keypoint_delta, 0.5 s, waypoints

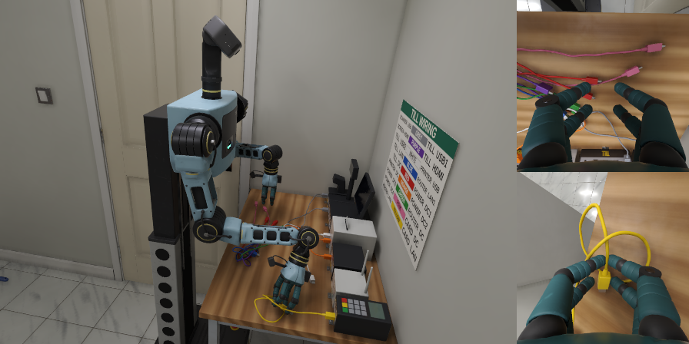R 116 768 720, -32 84 -44, -14 42 90, 0, tips 19 -3 128, 19 12 130, -19 18 130, -19 -20 131. L 88 701 1252, 0 100 0, 16 0 99, 31, tips 18 23 131, 19 -24 131, -19 -23 131, -19 23 131. Base. Camera 798, 2 41 91, 100 -6 0

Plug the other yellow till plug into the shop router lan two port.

R500501499499499501499499501t500502499i500494498m500480492r500521493 L500500499499500497500500506t500500499i500500500m500500501r500500500 B500500500
